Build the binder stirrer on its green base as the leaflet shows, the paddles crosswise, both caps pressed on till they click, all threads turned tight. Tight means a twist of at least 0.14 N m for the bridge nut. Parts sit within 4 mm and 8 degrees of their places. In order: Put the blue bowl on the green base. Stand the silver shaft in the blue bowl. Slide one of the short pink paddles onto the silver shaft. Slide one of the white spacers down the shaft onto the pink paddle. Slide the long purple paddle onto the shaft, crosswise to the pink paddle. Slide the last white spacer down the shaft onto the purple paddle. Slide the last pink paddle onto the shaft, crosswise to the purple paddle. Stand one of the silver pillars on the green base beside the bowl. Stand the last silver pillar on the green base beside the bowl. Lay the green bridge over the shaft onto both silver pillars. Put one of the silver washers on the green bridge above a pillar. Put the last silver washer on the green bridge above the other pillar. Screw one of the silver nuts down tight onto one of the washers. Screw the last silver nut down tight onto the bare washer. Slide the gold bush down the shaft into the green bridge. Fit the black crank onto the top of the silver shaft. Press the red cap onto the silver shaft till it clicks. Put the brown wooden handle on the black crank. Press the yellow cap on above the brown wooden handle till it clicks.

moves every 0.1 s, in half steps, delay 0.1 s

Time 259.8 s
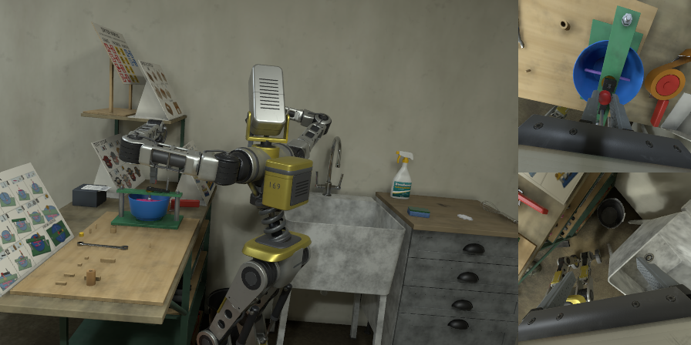C512 R505577728500600500556500583110e575536723 L404603643500600500495500600020e405559572

hold
L491502503
L482504505
L482508505
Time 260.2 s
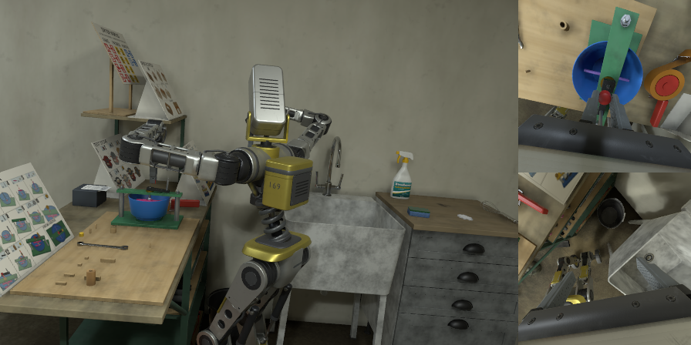C512 R505577728500600500556500583110e575536723 L403603644500600500495500600020e405559572

L487508505
L493506503
L499502502
hold
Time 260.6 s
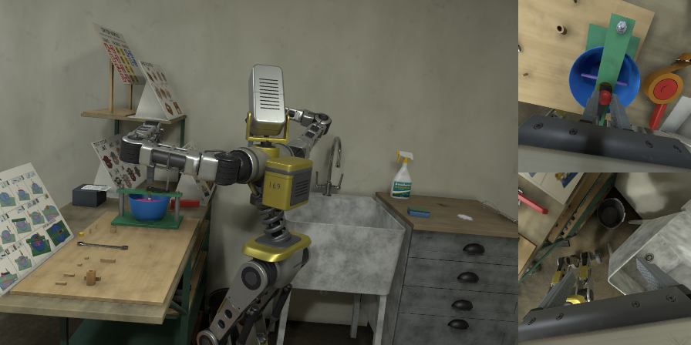C512 R505577728500600500556500583110e575536723 L400605645500600500495500600020e404560573

hold
hold
L502500501
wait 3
L500508500
L500516500
L498516499
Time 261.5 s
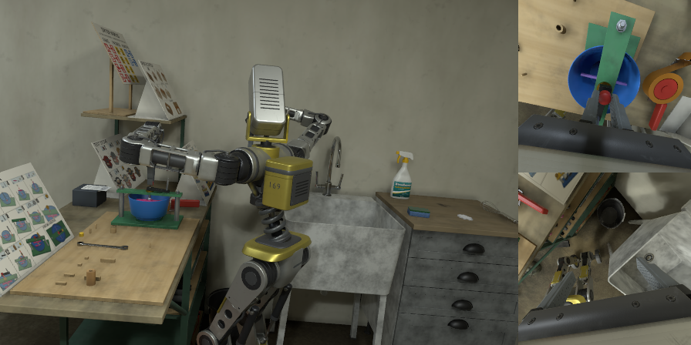C512 R505577728500600500556500583110e575536723 L401606645500600500495500600020e404560573

L498512499
L500508500
hold
hold
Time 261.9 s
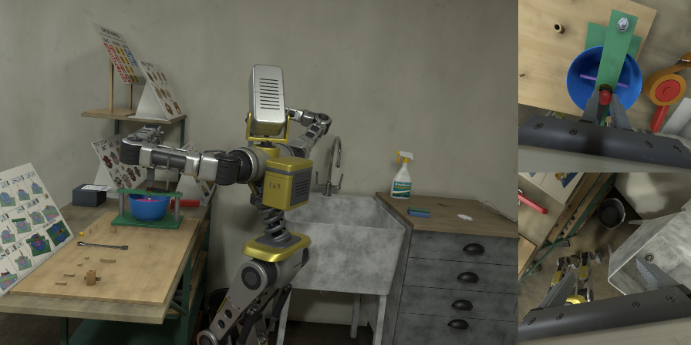C512 R505577728500600500556500583110e575536723 L400608645500600500495500600020e404561573

L500508500
L500510500
L500514500
L500518500
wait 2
L500508500
L500500500
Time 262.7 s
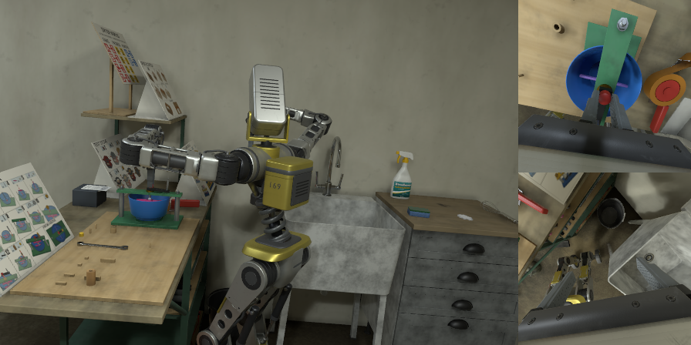C512 R505577728500600500556500583110e575536723 L400608645499600500495500600020e404562573

L500494500
L500486500
hold
hold
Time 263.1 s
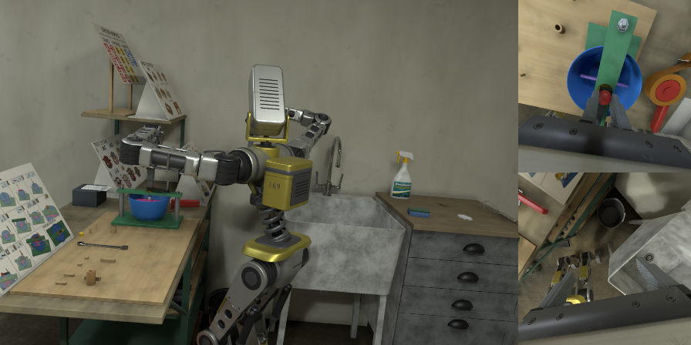C512 R504577728500600500556500583110e575536723 L400607645500600500495500600020e404561573

hold
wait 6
L500506500
L500514500
hold
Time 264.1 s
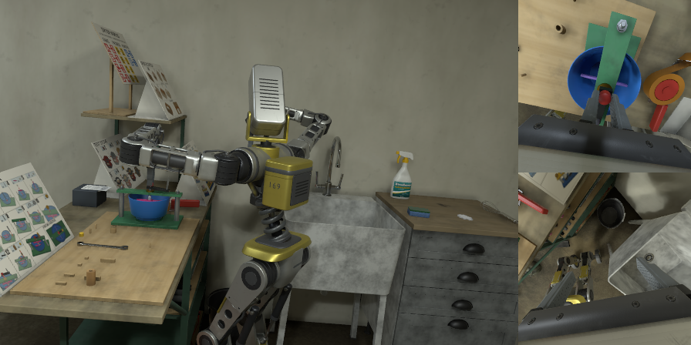C512 R505577728500600500556500583110e575536723 L400607645500600500495500600020e404561573

hold
hold
L502502501501500498511
hold
hold
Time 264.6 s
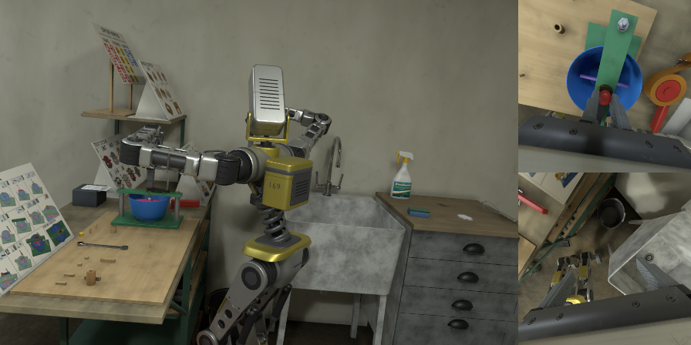C512 R505577728500600500556500583110e575536723 L400608645500600500495500600026e404562573

hold
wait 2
L499480497
L500460490
L498450460
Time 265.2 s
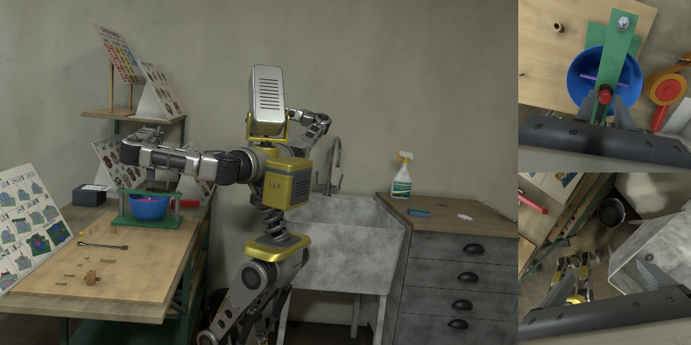C512 R505577728500600500556500583110e575536723 L401607645501600500495500600031e404561573

L499456427
L497472398e515492408
L499490385498500499503e523500397
L498504382
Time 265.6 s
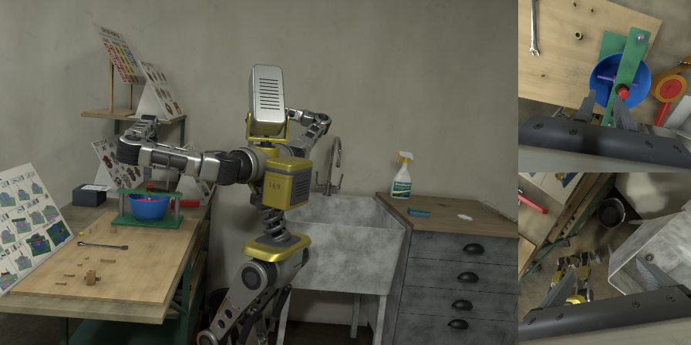C512 R505577728500600500556500583110e575536723 L400598631500600501495499600031e406558560

L498512382
L500518381
L500522381
L498524382
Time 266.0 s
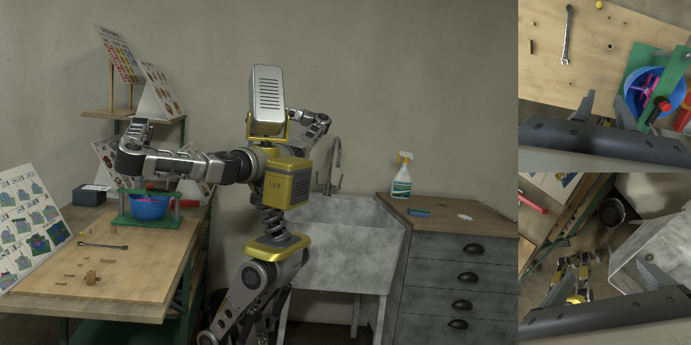C512 R505577728500600500556500583110e575536723 L399600605501600500495500600034e414562536

L497526384
L497528384
L499530385499500502503
L499532385
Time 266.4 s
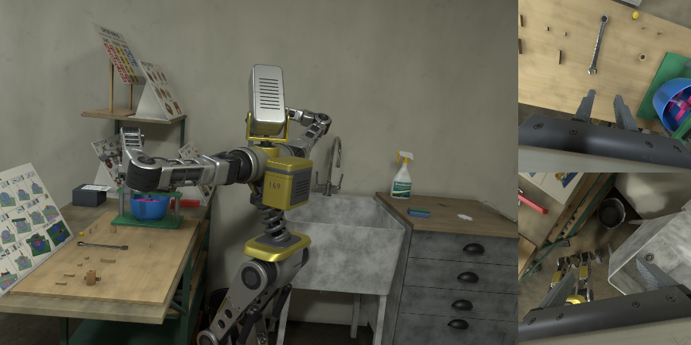C512 R505577728500600500556500583110e575536723 L399606580501600500495500600034e430567517

L499534385e587518451
L499534385e582518462
L499536385e579516470
L498536387e569510477
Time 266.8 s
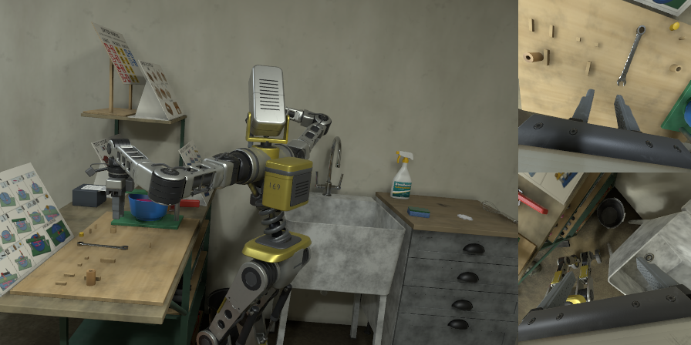C512 R505577728500600500556500583110e575537723 L398613555500600500495500600037e449571505

L498538387e559510485
L498540387
L498542390
L500542398
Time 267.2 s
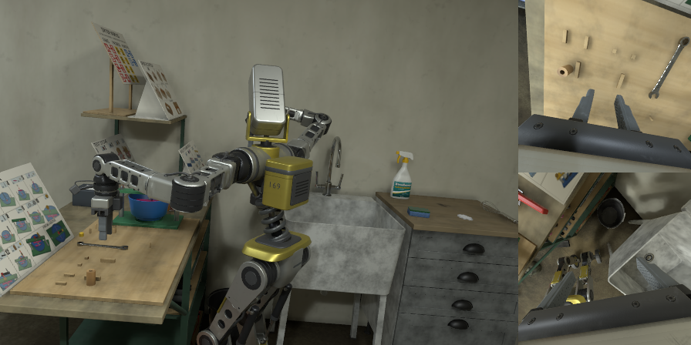C512 R505577728500600500556500583110e575536723 L397621530500600500495500600037e463573501

L499540410
L499534431e513508499
L499524456
L499512480
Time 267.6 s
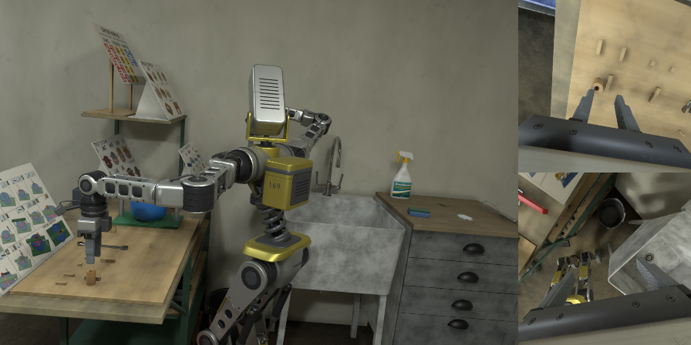C512 R505577728500600500556500583110e575536723 L397630511500600500495500600037e468573500

L500504493
hold
hold
hold
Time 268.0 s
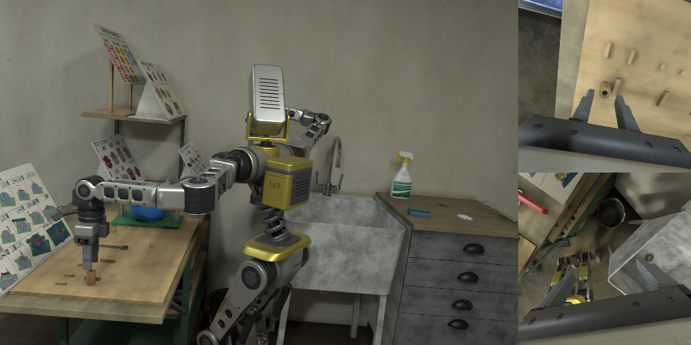C512 R505577728500600500556500583110e575536723 L397631508500600500495500600037e469574500

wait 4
L501520503
L501538503
L499542502
L500536500
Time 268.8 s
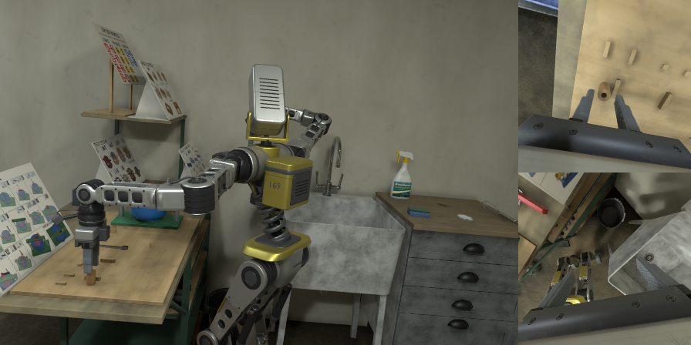C512 R505577728500600500556500583110e575536723 L397635508500600500495500600037e468574500

L500520500
L500506500
hold
L500500500501500498462
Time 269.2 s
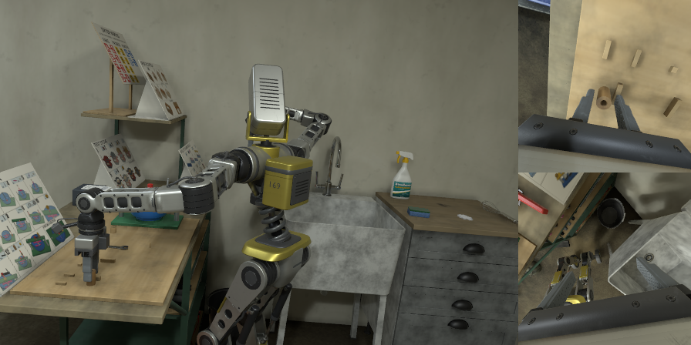C512 R505577728500600500556500583110e575536723 L397640509500600500495500600037e468574500

hold
hold
hold
hold
hold
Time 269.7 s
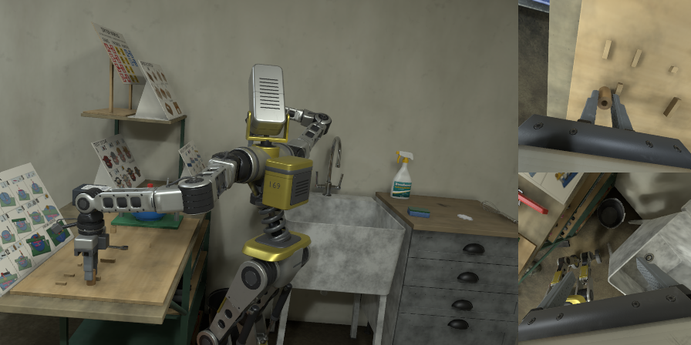C512 R505577728500600500556500583110e575536723 L397640508501600500495500600023e467574500

L501480503
L502456508e506500499
L506436531e508498498
L509424557499500502500e506498499
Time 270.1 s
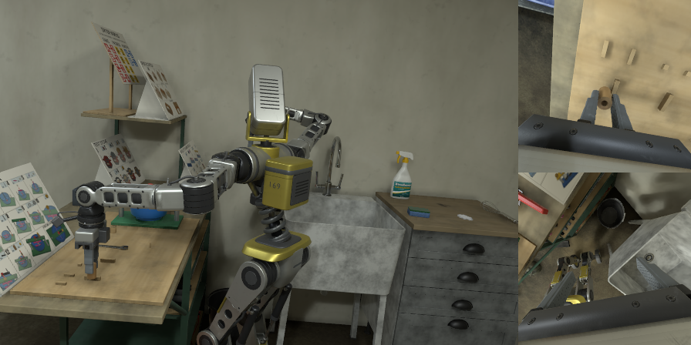C512 R505577728500600500556500583110e575536723 L397634510500600500495500600023e468573500

L514426582e494498501
L518434597e487498501
L518444607502500501500e476496503
L519450613e465500505
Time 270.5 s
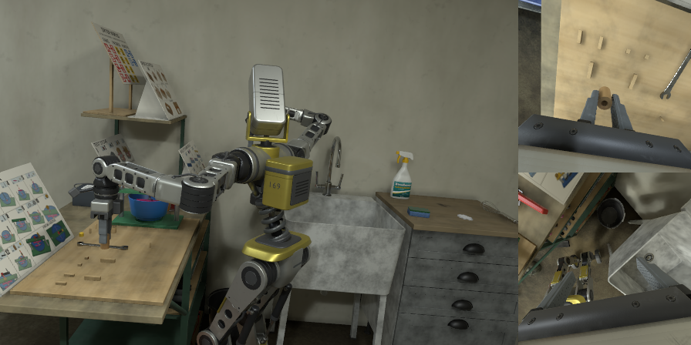C512 R505577728500600500556500583110e575536723 L401619528499600499495501600023e468573500

L518454615502500501500
L518458615
L519462617500500500500
L520464618501500503500
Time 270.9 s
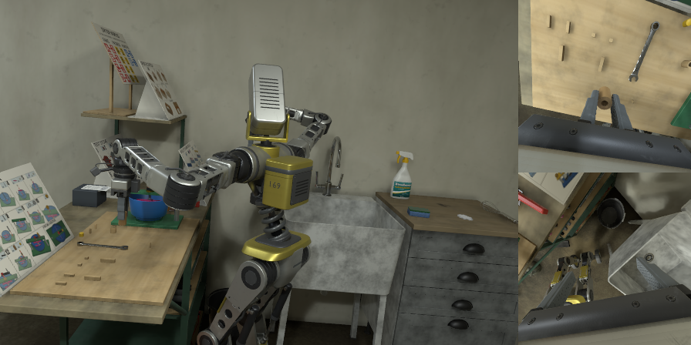C512 R505577728500600500556500583110e575536723 L405609552498600500495500600023e458572502

L520466618
L520466618
L519470620502500501500
L519472620
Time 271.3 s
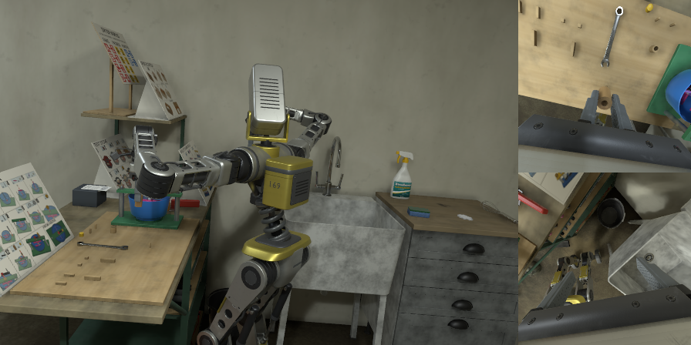C512 R505577728500600500556500583110e575536723 L410601578496600499495500600023e438568511

L520472618502500501500
L520472618501500503500e414468604
L519476620e426462614
L519476620
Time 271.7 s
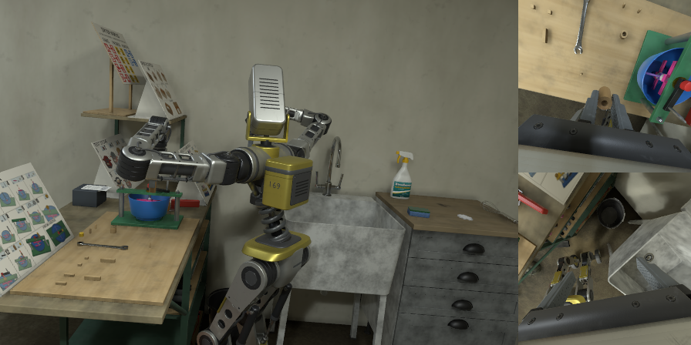C512 R505577728500600500556500583110e575536723 L414595603494600499495500600023e417562532

L519478620502500501500
L520480618e469460619
L521486614501502503500e485452611
L519490603
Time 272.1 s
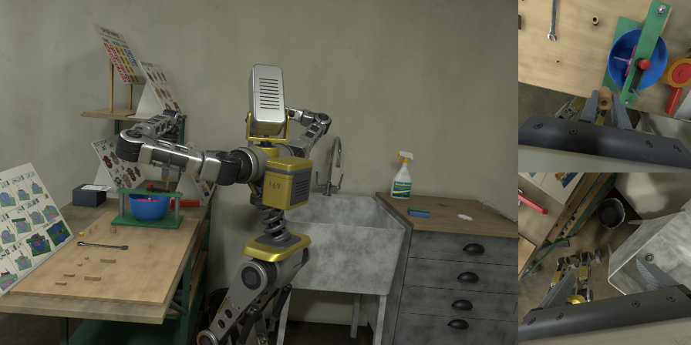C512 R504577728500600500556500583110e575536723 L419591629493600499495501600023e407554558

L513496580
L507502553502500501500
L502504526
L500502507502500501500
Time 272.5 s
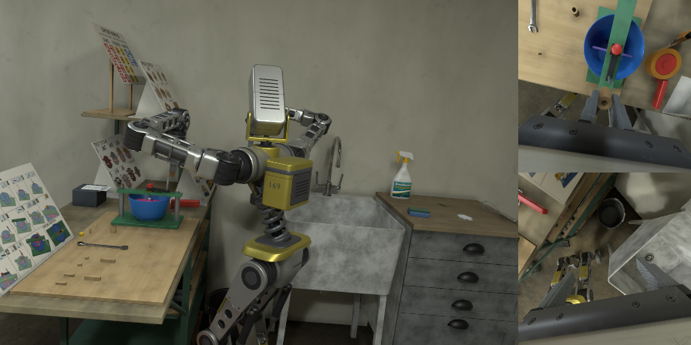C512 R505577728500600500556500583110e575536723 L422590644492600499496501600023e407549576

hold
hold
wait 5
L492502502
L482504502
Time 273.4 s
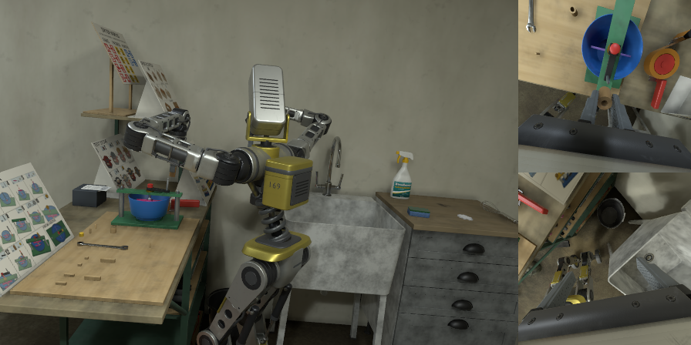C512 R505577728500600500556500583110e575536723 L422590645492600500496500600023e407549577

L479506502
L483508503
hold
hold
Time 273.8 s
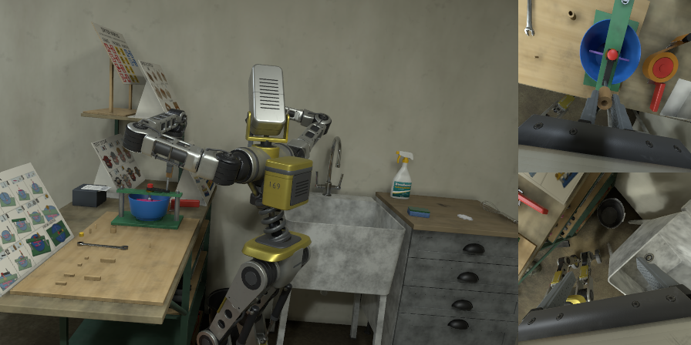C512 R505577728500600500556500583110e575536723 L418592645492600500496500600023e406550576

L500500500
hold
L500502500
L500510500
L499518502
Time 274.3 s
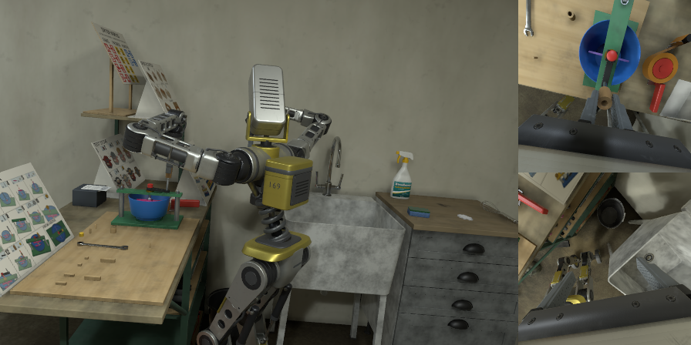C512 R505577728500600500556500583110e575536723 L418592645492600500496500600023e406550576

L497522501
L497520501
L500512500
L500504500
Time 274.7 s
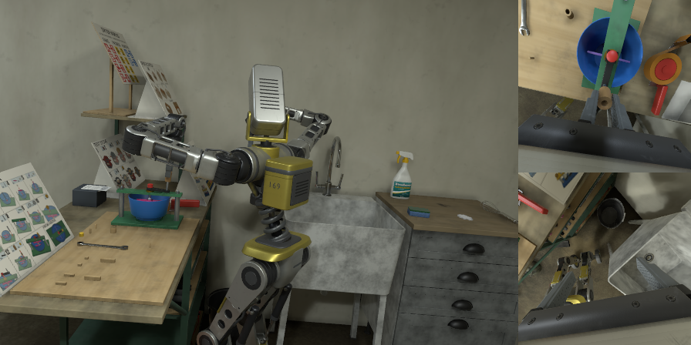C512 R505577728500600500556500583110e575536723 L418597645492600500496500600023e406552576

hold
hold
L498512499
L498524499
L497534501
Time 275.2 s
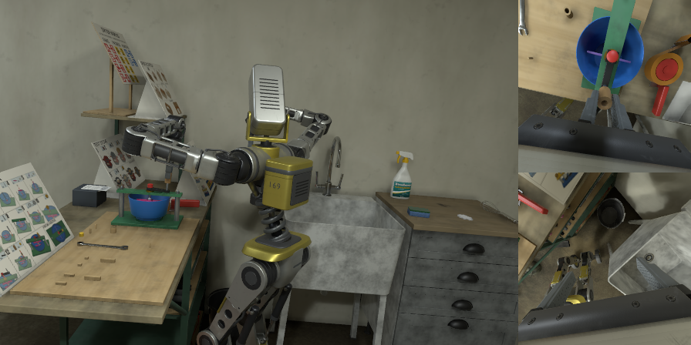C512 R505577728500600500556500583110e575536723 L418598645492600499496500600023e406553576

L497534501
L497530501
L497520501
hold
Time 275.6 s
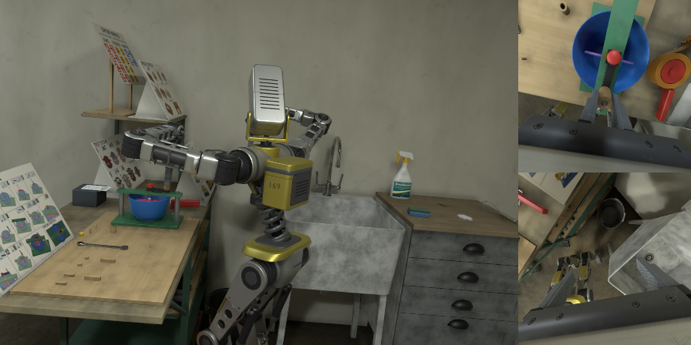C512 R505577728500600500556500583110e575536723 L417605645492600500496500600023e405556576

L500504500
hold
hold
L500504500500500500511
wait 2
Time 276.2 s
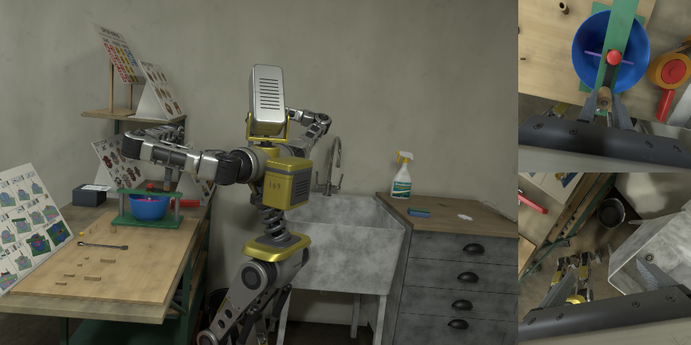C512 R505577728500600500556500583110e575536723 L417606645492600500496500600034e405557576

hold
hold
hold
L500478500
L498458499
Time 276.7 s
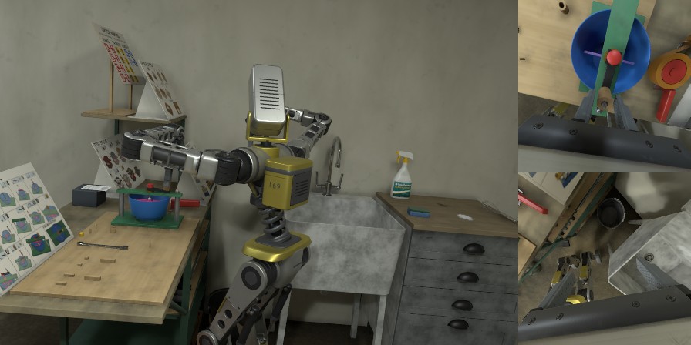C512 R505577728500600500556500583110e575536723 L417606645492600500496500600034e405557576

L493446495
L485448487500498500500
L464476468499494497500
L441510448499490497500
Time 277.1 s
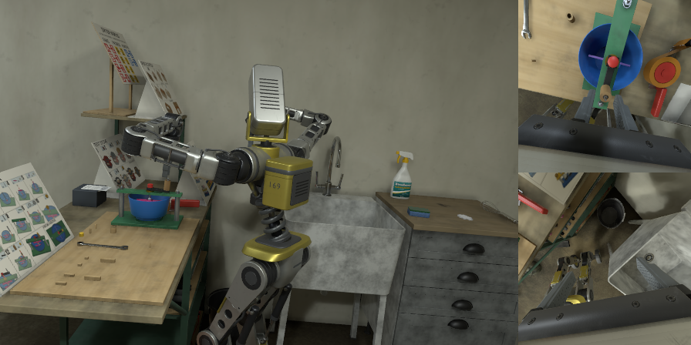C512 R505577728500600500556500583110e575536723 L414595643492600500495500600034e406553574

L424536433499488497500
L418546429499488497500e506528424
L419552427499488497500e510528429
L419552427501488498500e513526436
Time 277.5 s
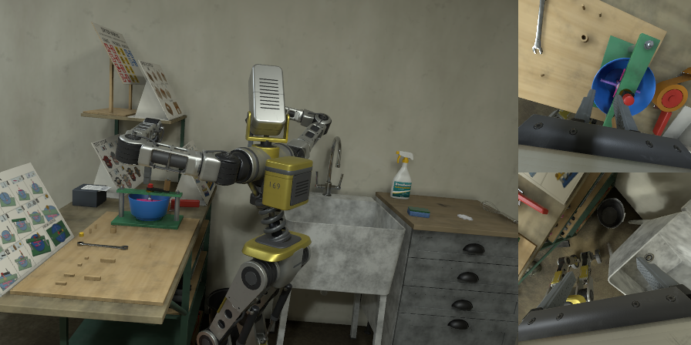C512 R505577728500600500556500583110e575536723 L398602629495600499486500599034e406558561

L418556429501488498500
L419558430501488498500
L419560430499490497500
L419560430499490497497
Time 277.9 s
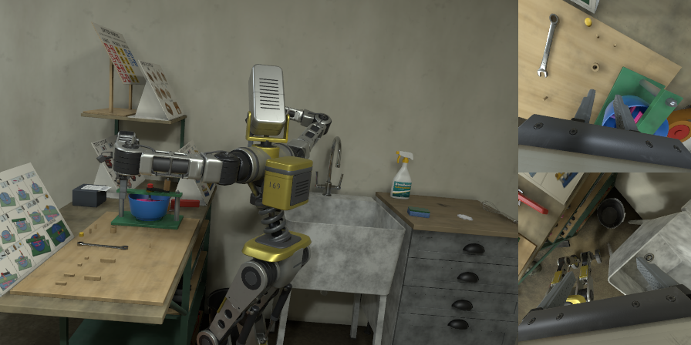C512 R505577728500600500556500583110e575536723 L380615614497600500477500597034e409564549

L421560431501488498500
L423562432501488498500
L428562436501488498500
L436558444501490498500
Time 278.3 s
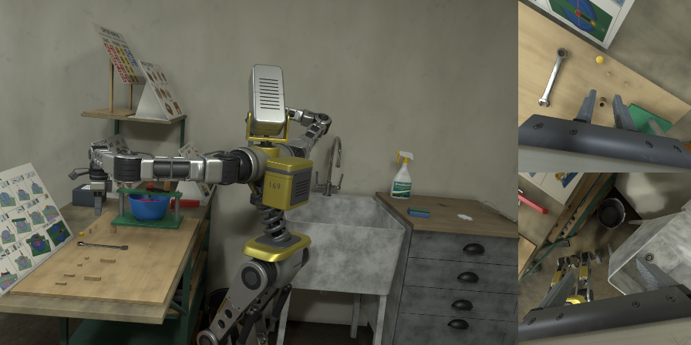C512 R505577728500600500556500583110e575536723 L363628599500600500469500595031e410569545

L454546461500494500500
L471534478
L487518491499498502500
hold
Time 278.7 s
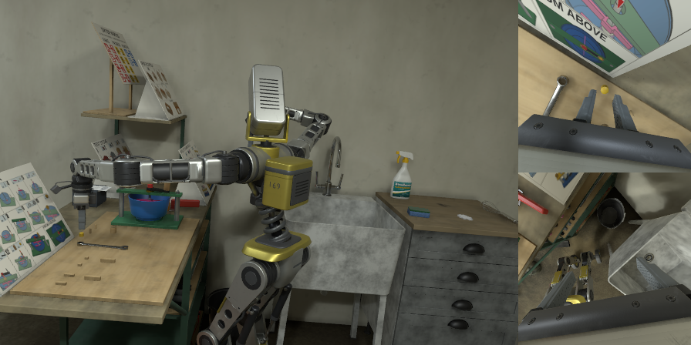C512 R505577728500600500556500583110e575536723 L354637592500600500465500594031e409573546

hold
hold
hold
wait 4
L498516499503500499500
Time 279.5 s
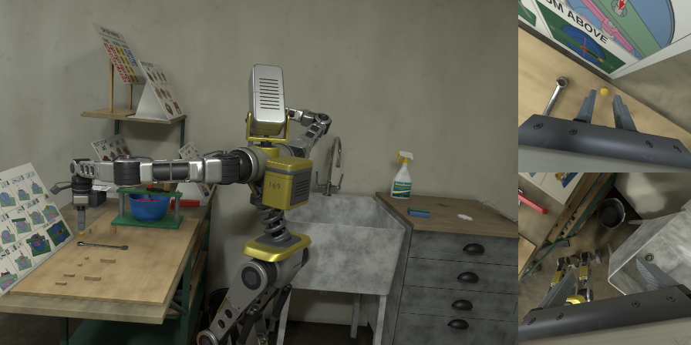C512 R505577728500600500556500583110e575536723 L354638592500600499465500594031e409573546

L498530499
L500534500
L499526502
L500516500
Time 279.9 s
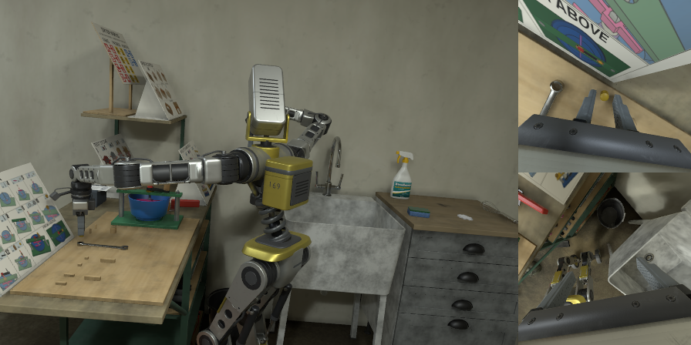C512 R505577728500600500556500583110e575536723 L354643592500600501465499594031e409575547

hold
hold
hold
L500500500500500500469
hold
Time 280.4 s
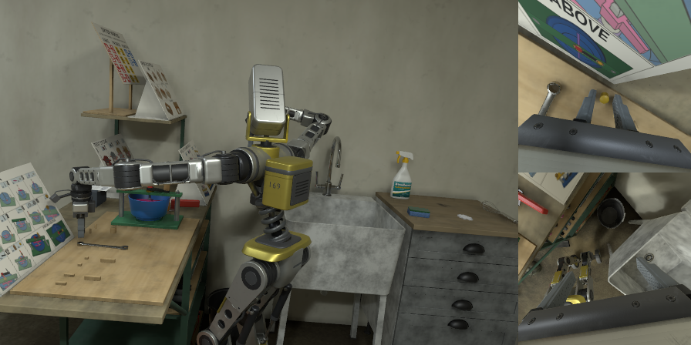C512 R505577728500600500556500583110e575536723 L354644592500600501465499594031e409575547

hold
hold
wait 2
L500482500
L503460502e503478492
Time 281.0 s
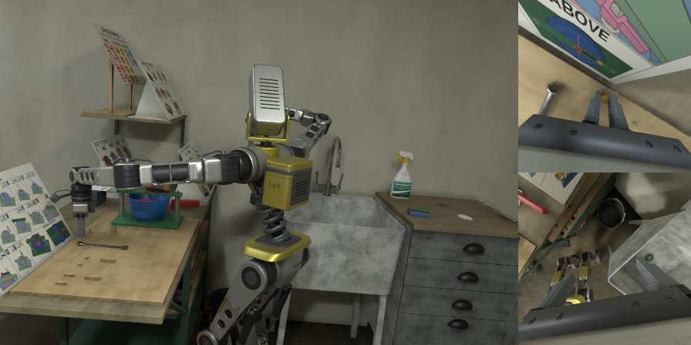C512 R505577728500600500556500583110e575536723 L354644592500600501465499594015e409575547

L514434512500502500500
L527420524500504500500
L544416538499506502500
L559420548499508502500
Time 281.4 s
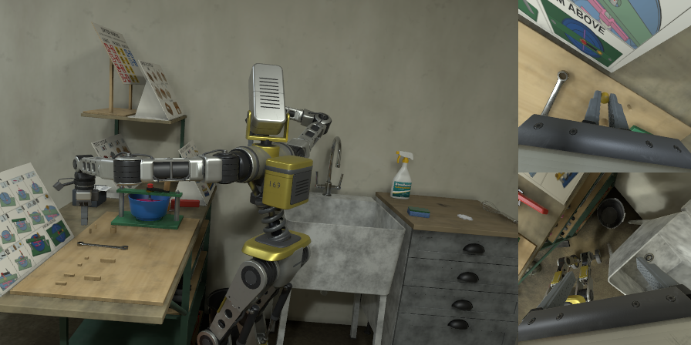C512 R505577728500600500556500583110e575536723 L357632594500600501466499594015e410570545

L571428556499510502500
L575436561499510502500
L577442565499512502500
L580446567499512502500e492476522
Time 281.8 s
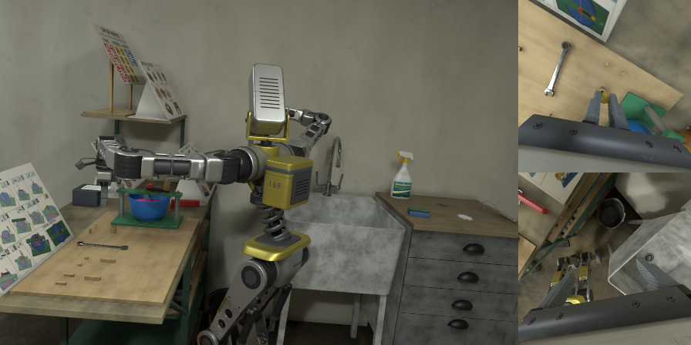C512 R505577728500600500556500583110e575536723 L371616605497600500473499596015e410565544

L581450566499512502500e490472532
L583454567500512500500
L583458569500512500500
L583460569499512502500
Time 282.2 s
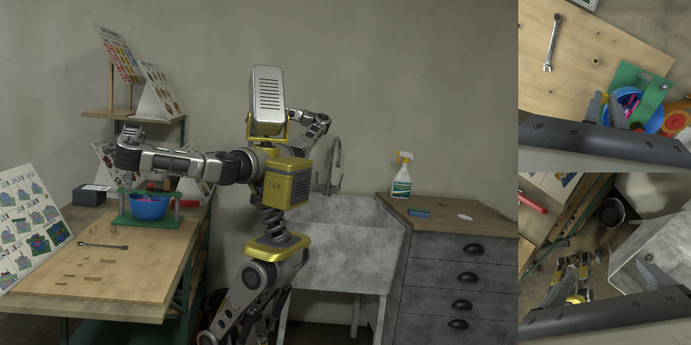C512 R505577728500600500556500583110e575536723 L389605619495600500481499598015e408560550

L585464571501512503500
L585468571501512503500
L578474566501510503500
L571480559499510502500
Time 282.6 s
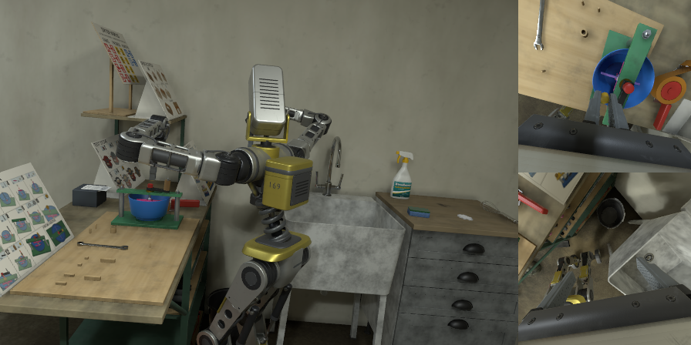C512 R505577728500600500556500583110e575536723 L407597634493600500490499600015e406555564

L554490545500508500500e501482552
L536500529500504500500e502488533
L517502514e501494516
L507502505
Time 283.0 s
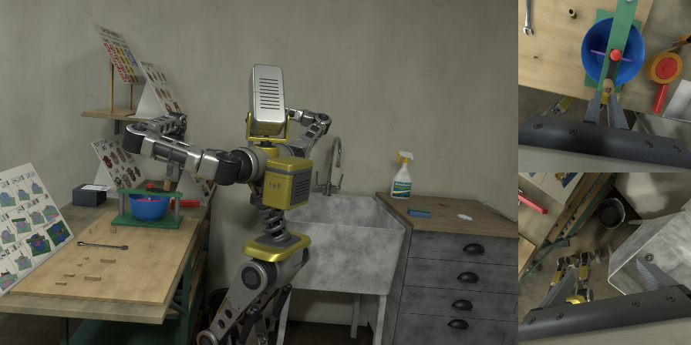C512 R505577728500600500556500583110e575536723 L419594644492600500495500600015e406551575

hold
L498500499500502500500
L498500499
hold
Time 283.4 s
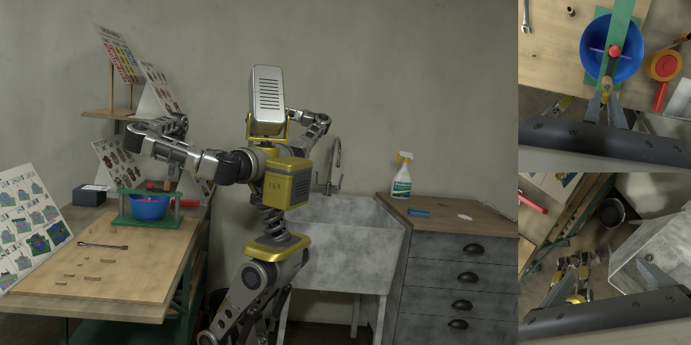C512 R505577728500600500556500583110e575536723 L420595645492600500496500600015e406551576

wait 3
L493502503
L488504504
L488508504
L491510503
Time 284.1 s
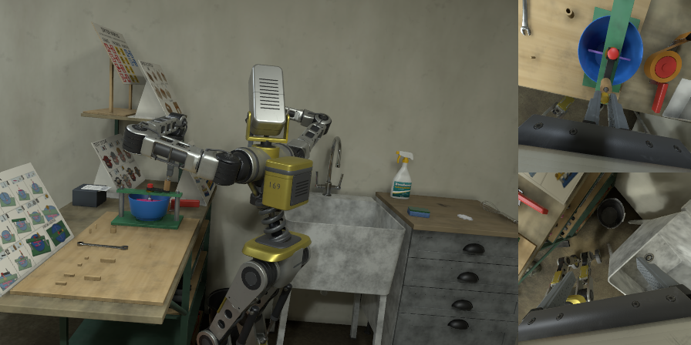C512 R505577728500600500556500583110e575536723 L419595645492600500497500600015e406551576

L494506501
hold
hold
hold
L499506502
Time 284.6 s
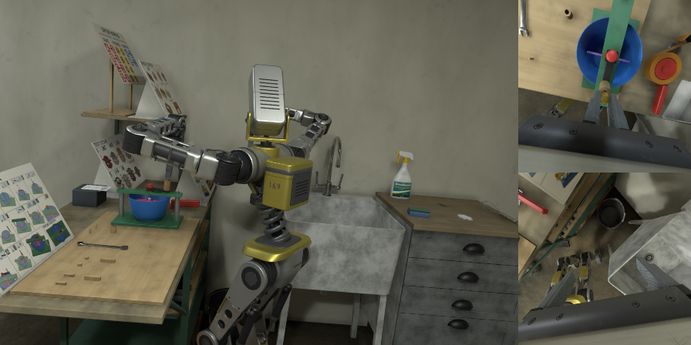C512 R505577728500600500556500583110e575536723 L418596645492600500496500600015e406552576

L499512502
L498516499
L498514499
hold
